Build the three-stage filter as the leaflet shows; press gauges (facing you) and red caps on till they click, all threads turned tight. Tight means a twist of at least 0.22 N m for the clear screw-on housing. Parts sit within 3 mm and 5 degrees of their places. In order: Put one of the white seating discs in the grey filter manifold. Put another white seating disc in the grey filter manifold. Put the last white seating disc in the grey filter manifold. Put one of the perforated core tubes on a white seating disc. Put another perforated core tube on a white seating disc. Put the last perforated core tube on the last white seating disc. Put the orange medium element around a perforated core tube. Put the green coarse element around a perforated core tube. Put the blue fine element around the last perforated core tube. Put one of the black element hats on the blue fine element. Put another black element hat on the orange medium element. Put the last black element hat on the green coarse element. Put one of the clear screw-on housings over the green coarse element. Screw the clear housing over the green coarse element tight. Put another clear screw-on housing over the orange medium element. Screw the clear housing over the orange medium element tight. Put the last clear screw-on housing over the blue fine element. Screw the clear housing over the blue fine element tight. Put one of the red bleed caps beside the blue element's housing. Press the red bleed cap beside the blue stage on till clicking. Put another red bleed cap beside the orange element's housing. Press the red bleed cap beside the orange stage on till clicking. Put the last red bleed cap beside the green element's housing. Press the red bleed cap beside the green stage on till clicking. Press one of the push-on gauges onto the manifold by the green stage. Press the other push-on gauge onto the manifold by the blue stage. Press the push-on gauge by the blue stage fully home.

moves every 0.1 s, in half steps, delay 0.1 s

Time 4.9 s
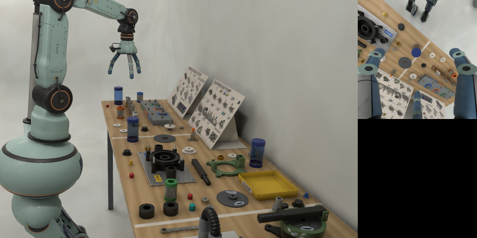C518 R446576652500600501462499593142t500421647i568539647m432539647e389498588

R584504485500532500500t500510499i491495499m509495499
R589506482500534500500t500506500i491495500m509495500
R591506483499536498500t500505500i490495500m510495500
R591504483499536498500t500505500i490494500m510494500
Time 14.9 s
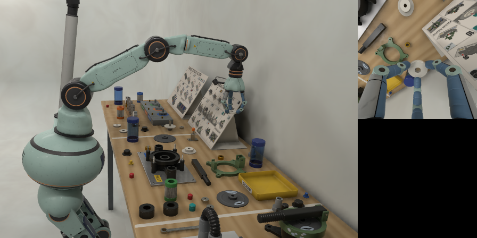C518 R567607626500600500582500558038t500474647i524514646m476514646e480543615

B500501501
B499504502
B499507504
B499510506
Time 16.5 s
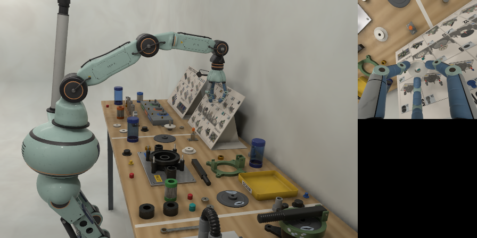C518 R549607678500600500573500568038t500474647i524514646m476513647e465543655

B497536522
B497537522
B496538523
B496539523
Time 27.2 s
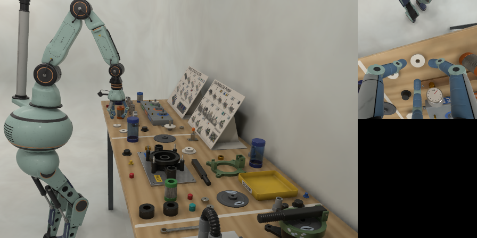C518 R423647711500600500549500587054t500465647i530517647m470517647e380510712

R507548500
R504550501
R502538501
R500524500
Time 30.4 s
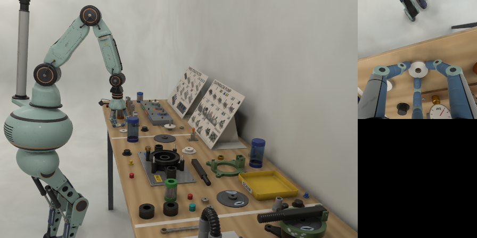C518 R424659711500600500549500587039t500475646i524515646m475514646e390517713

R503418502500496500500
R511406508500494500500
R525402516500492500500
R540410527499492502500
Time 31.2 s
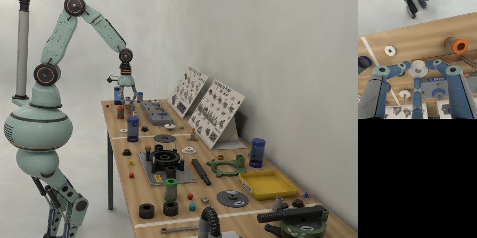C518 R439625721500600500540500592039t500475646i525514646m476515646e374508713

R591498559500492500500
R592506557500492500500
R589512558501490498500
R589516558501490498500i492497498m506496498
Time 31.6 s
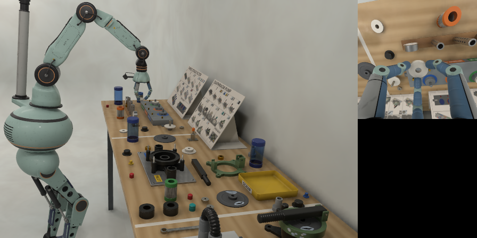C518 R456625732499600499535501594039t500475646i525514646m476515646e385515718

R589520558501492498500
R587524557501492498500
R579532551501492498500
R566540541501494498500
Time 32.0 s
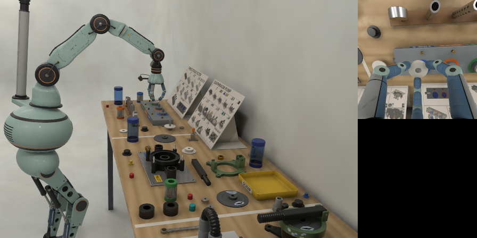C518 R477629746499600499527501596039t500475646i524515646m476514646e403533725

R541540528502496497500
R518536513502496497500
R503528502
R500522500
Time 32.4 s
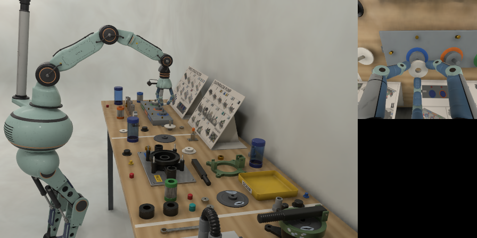C518 R485637751499600500525500597039t500475646i524515647m476514646e408540727

R500512500
R500506500
hold
hold
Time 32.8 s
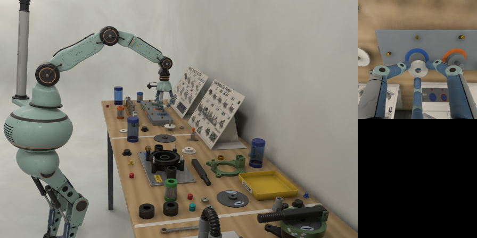C518 R485640751500600500524500597039t500475646i524515647m476514646e409542728

hold
R501510496
R502522494502500501500
R501526496
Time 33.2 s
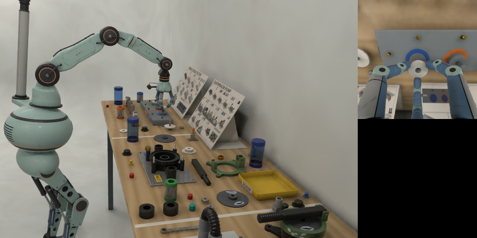C518 R485642750500600501524499597039t500475646i524515647m476514646e410543727

R501526498
R500522500
R500518500
R500512500
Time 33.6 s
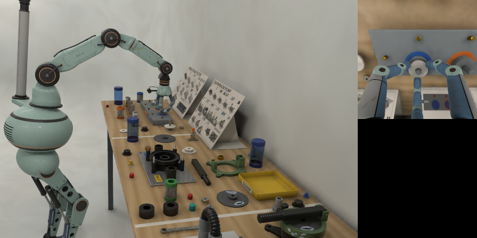C518 R485647750500600501524499597039t500475646i524515647m476514646e411545728

R500506500
hold
R500504500
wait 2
Rt500502500i497498499m504498499
R500502500t500499500i499500500m501500500
Rt500498500i502501500m498501500
R500502500t500496500i504502500m496502500
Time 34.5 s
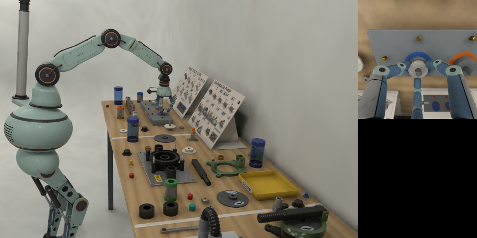C518 R485647750500600501524499597040t500474647i525515647m475515646e411545728

Rt500492500i506503500m494503500
hold
Ri502501500m498501500
hold
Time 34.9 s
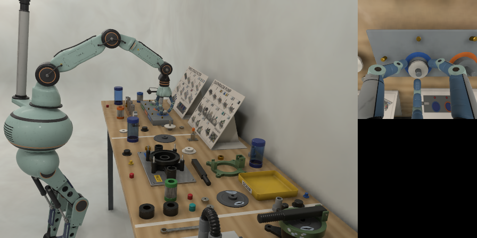C518 R485647750500600501524499597054t500466647i530518647m469518646e411545728

R500494500
R500472500
R496450495
R479438472500504500500
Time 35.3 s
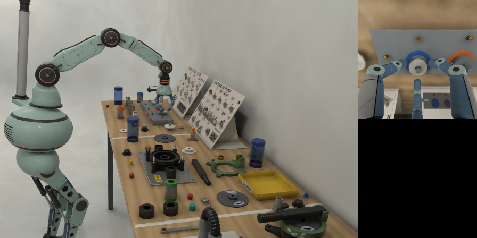C518 R485642750500600501524499597054t500466647i530518647m470517646e410542727

R457440446500506500500
R440452429500506500500
R435466423499506502500
R435474420499508502500
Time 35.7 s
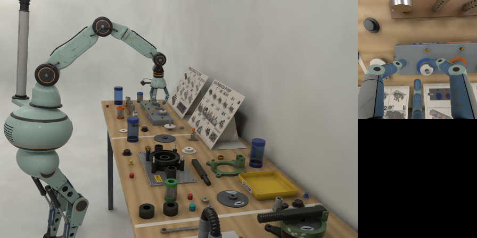C518 R474631736500600501529499596054t500466647i530518647m470517646e399526720

R433478419499508502500
R432482417499508502500
R432484417499506502500
R431486415499506502500
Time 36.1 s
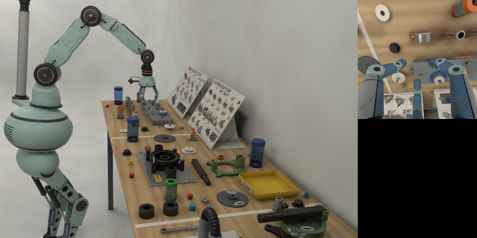C518 R461628720501600501534499594054t500466647i530518647m470517646e390517714

R432492417499508502500
R432502417499508502500
R433516419499508502500
R440538426499506502500
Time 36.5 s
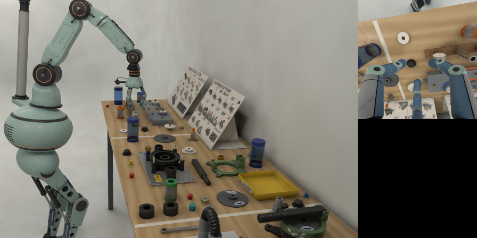C518 R446627702501600501539499592054t500466647i530518647m470517646e379510707

R451560439499506502500
R468574459497506500500
R483574480497506500500
R492556491
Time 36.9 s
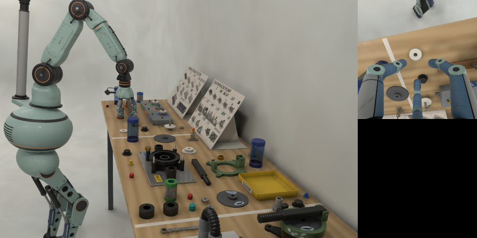C518 R436642690500600500543499590054t500466647i530518647m470517646e383512702

R497534498
R500514500
R500506500
hold
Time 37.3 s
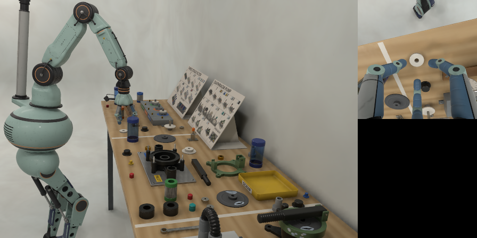C518 R436647690500600500544500590054t500466647i530518647m470517646e387514702

hold
hold
R501518498
R502538497
R502548497
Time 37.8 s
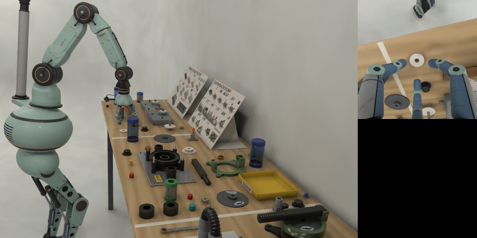C518 R436650689500600500544500590054t500466647i530518647m470517646e390516701

R501548498
R500536500
R500524500
R500512500
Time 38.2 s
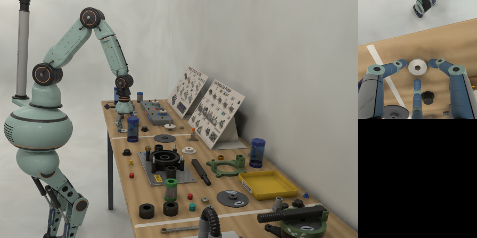C518 R436658689500600500544500590054t500466647i530518647m470517646e395520701

R500506500
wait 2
Rm500500501
hold
Ri500499500
hold
Rt500505500i496497500m504498500
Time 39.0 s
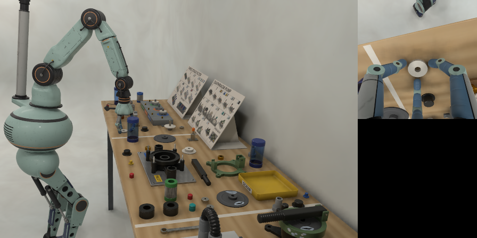C518 R436659689501600500544500590053t500466647i530517646m470517646e396521700

Ri496498500
Rt500505500i496498500m504498500
R497502500t500505500i496498500m504498500
Rt500505500i496498500m504498500
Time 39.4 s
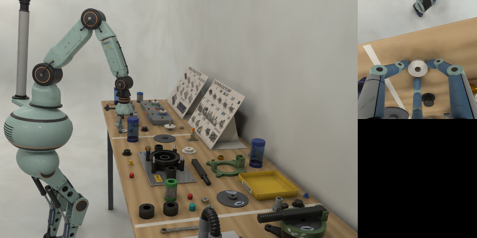C518 R436659689501600500544500590045t500471647i527515646m473515646e396521700

Rt500505500i496498500m504498500
R500502500t500505500i496498500m499500500
Rt500502499i497498499m503498499
Rt500505497i493496497m507496497
Rm508495497
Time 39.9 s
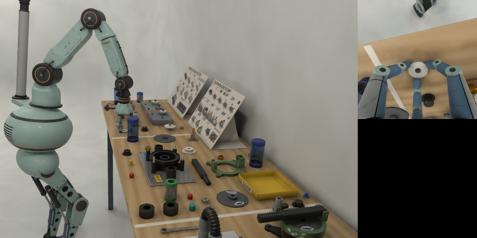C518 R436659689500600500544500590040t500474647i524514646m475515646e396521700

Rt500506498i493495498
Rm507496498
Ri493496498
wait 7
R500476500
R502446501
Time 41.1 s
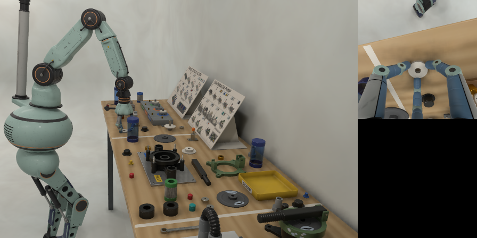C518 R436659689500600500544500590038t500475646i524514646m475514646e395519701

R501418506500496500500
R506402512500494500500
R512398524500494500500
R519408539499496502500
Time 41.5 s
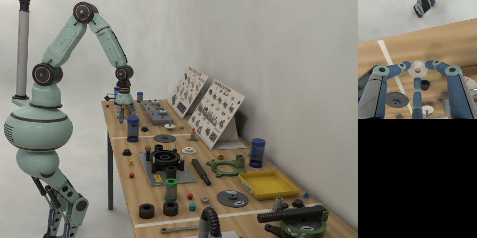C518 R437640691501600500541500591038t500475646i524514646m475514646e381510703

R529422561499496502500
R538442577500494503500
R544470589502494501500
R546492596500494500500
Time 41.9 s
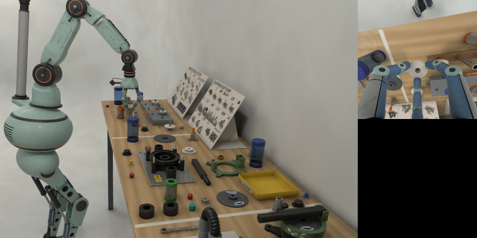C518 R444625705500600500538500593038t500475646i524514646m475514646e377508709

R546502596500494500500
R545506598503494500500
R546506596503494500500
R546506596
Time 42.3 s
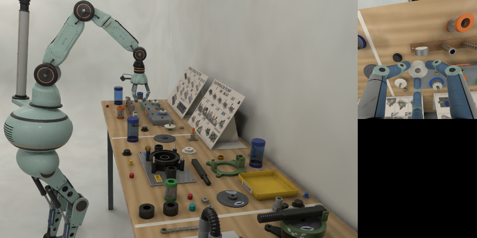C518 R454625726500600499534501594038t500475646i524514646m475514646e385514717

R547508599501496498500
R545508598501494498500
R546506596501494498500
R546508596501494498500
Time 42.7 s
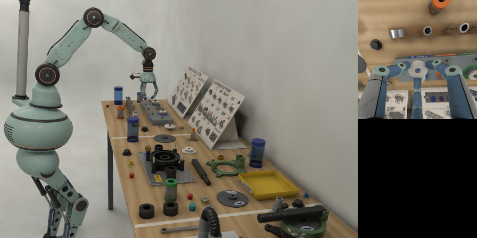C518 R464627748500600499530501595038t500475646i524514646m475514646e393523726

R548512597503494500500
R545516595503494500500
R540526587
R535536570501496498500
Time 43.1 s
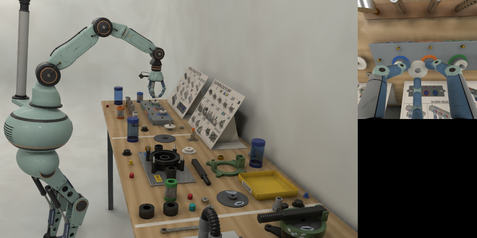C518 R474629769499600500526500597038t500475646i524514646m475514646e402537736

R522540544
R509538519501498498500
R502530504
R500520500
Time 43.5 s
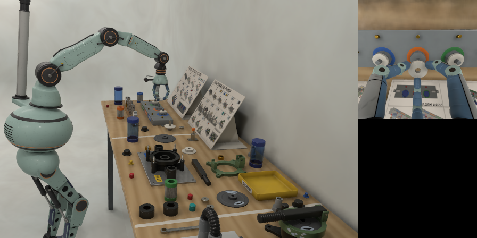C518 R478638777500600500524500597038t500475646i524514646m475514646e406545740

R500512500
R500506500
hold
hold
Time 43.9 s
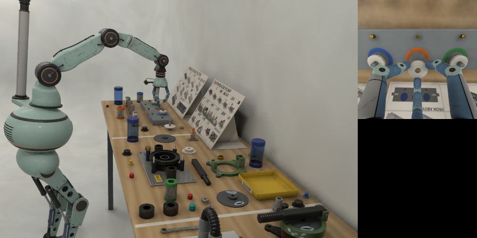C518 R478640777500600500524500597038t500475646i524514646m475514646e406545740

hold
R498512496502500501500
R496522495
R498526499502500501500
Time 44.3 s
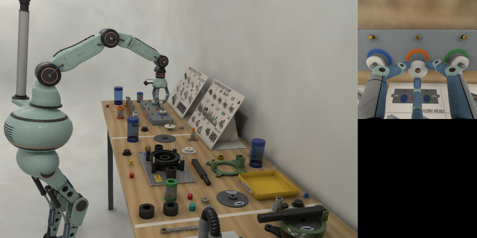C518 R477642777500600501524499597038t500475646i524514646m475514646e406546740

R500524500
R500524500
R500520500
R500512500
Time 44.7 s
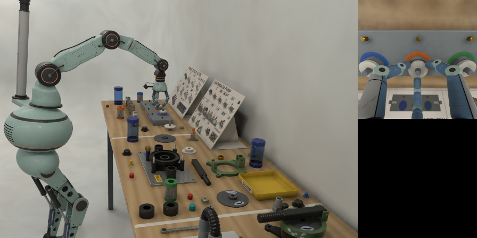C518 R477647777499600501524499597038t500475646i524514646m475514646e407548740

hold
hold
R500506500
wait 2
R500502500t500504499i495496498m505498499
Rt500501500i498499500m502499500
R500502500t500499500i501501500m499500500
Rt500497500i503502500m497501500
Rt500495500i504503500m495503500
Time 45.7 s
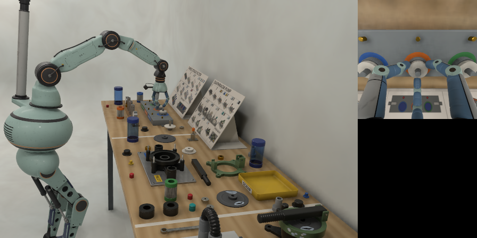C518 R477647777499600501524499597042t500473647i525515647m474515646e408548740

Rt500491500i506503500m494504500
Rt500494500i503502500m497502500
hold
R500494500t500507500i494496500m505497500
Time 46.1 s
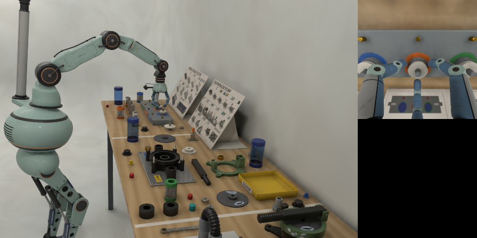C518 R477647777499600501524499597054t500466647i530517647m469518646e408548740

R500472500t500511500i490494500m510494500
R495450496t500508500m510494500
R478434479t500505500i495497500m504498500
R455432460500498500500t500501500i499499500m501499500
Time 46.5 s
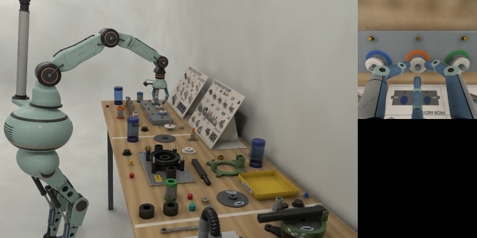C518 R476640776499600501524499597034t500475647i521512647m478513646e406545740

R437440444500496500500t500506498i494496497m505497498
R427454437t500501500i499500500m502499500
R425464433497498500500t500505499i494496498m506497498
R422470430497498500500t500498501i502501501m499500501
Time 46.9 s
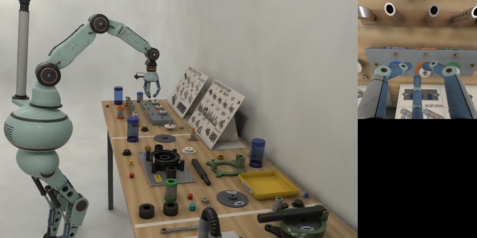C518 R461627762501600501522499597027t500478646i518510646m481511646e391523730

R420476429499496502500i502501501
R422486430m498501501
R434508441499498502500
R449526455
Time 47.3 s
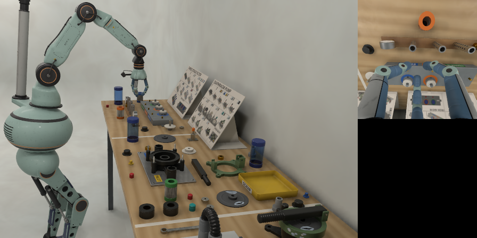C518 R445625747501600501520499598030t500477647i520511647m480511646e378512722

R472530474498498503500
R492524491
R498516499
hold
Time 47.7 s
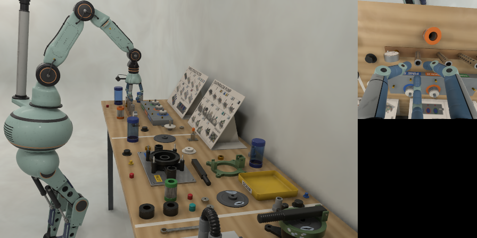C518 R441630744500600500519500598030t500477647i520511647m480511646e378512722

R500502500
hold
hold
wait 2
R500518503
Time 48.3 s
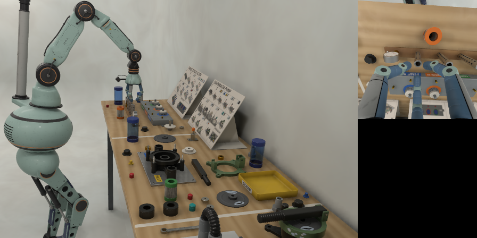C518 R441630744499600500519500598030t500477647i520511647m480511646e379512722

R502534504
R503542502
R500542500
R498530499
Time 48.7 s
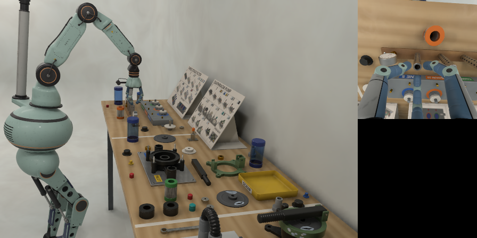C518 R441638745499600500519500598030t500477647i520511647m480511646e383515724

R500516500
R500508500
hold
R500502500
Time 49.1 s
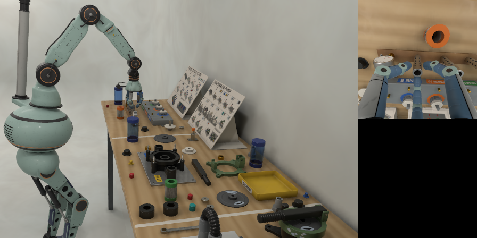C518 R441641745499600500519500598030t500477647i520511647m480511646e385516724

hold
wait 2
Rt500505500i496498500m504498500
hold
Rt500505500i495497500
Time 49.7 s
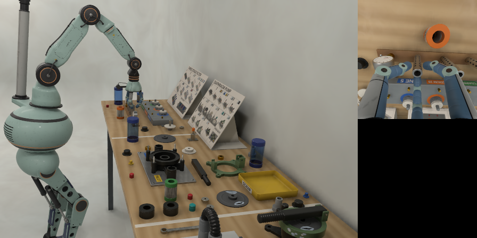C518 R441641745499600500519500598025t500480647i518510647m482510646e385516724

Rt500505500i495497500m504498500
Rt500505500i495497500m504498500
Rt500505500i497499500m504498500
Rt500504498i495497497m504498498
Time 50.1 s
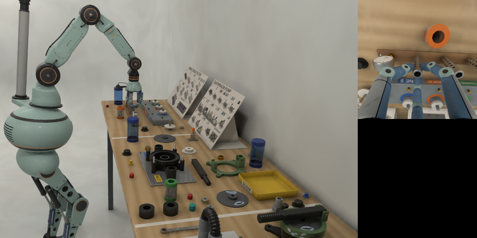C518 R441641745499600500519500598018t500484647i515508648m485509647e385516724

Rt500509495i487492492m512493493
Rt500515492i480488487m519489488
Rt500516491i480488487m520488487
Rm519489488
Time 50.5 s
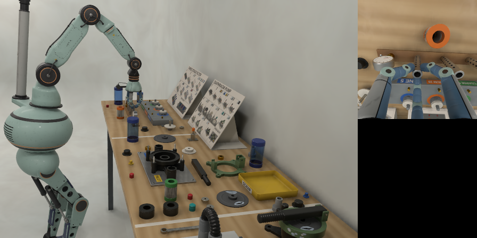C518 R441641745499600500519500598015t500485646i513508646m486508646e385516724

Rt500515492m519490488
Rt500512494i484489490m516492491
Rt500510495i487491492m514493492
Rm514493493
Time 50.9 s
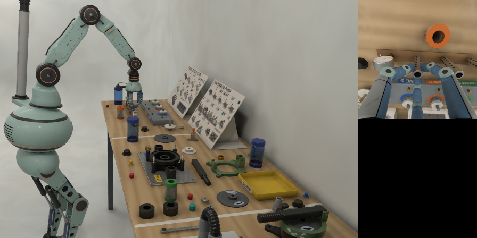C518 R441641745499600500519500598015t500485646i513508646m486508646e385516724

R500486500
R501464498
R513442499
R534428505500502500500
